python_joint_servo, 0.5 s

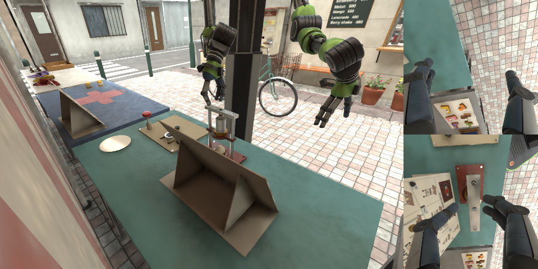R joints -15 22 87 -27 -82 -134, 631 -123 1079, -3 3 -100, -83 56 4, 42, tips 0 -30 145, 12 30 147, -12 29 147. L joints 4 42 45 -35 -107 -64, 661 325 1031, 0 0 -100, -58 82 0, 126, tips 0 75 145, 12 -74 147, -12 -74 147. Torso joints 821. Base. Camera 1359 -35 1358, -84 -17 -52, -17 98 -4
right.servo_j([-0.256, 0.381, 1.526, -0.473, -1.440, -2.343])
right.gripper.move(0.042)
right.move_thumb(0.000, -0.030, 0.145)
right.move_index(0.012, 0.030, 0.147)
right.move_middle(-0.012, 0.029, 0.147)
left.servo_j([0.075, 0.734, 0.793, -0.612, -1.872, -1.114])
left.gripper.move(0.126)
left.move_thumb(0.000, 0.075, 0.145)
left.move_index(0.012, -0.074, 0.147)
left.move_middle(-0.012, -0.074, 0.147)
torso.move(0.821)
base.move(0.000, 0.000, 0.000)

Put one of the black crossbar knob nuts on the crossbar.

right.servo_j([-0.003, 0.203, 1.643, -0.301, -1.251, -2.644])
right.gripper.move(0.043)
left.servo_j([0.075, 0.736, 0.789, -0.612, -1.871, -1.113])
